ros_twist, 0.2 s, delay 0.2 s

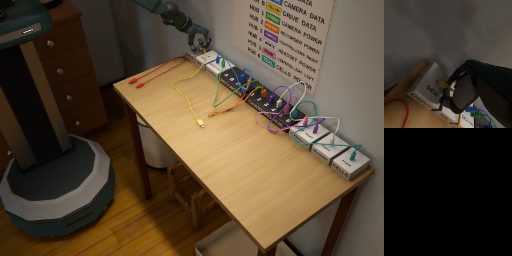R 323 717 42, 22 1 -98, 8 100 3, 2, tips 18 34 106, 18 58 108, 7 44 66. Base. Camera 1479 -56 897, -63 38 -68, 56 83 -5

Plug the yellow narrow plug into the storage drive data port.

twist: {linear: {x: -0.005, y: -0.001, z: -0.006}, angular: {x: 0.00, y: 0.00, z: 0.00}}
gripper: {position: 0.001}
thumb: {thumb_x: 0.000, thumb_y: 0.000, thumb_z: 0.000}
index: {index_x: 0.000, index_y: 0.000, index_z: 0.000}
middle: {middle_x: 0.000, middle_y: 0.005, middle_z: -0.002}
cmd_vel: {linear: {x: 0.000, y: 0.000}, angular: {z: 0.00}}
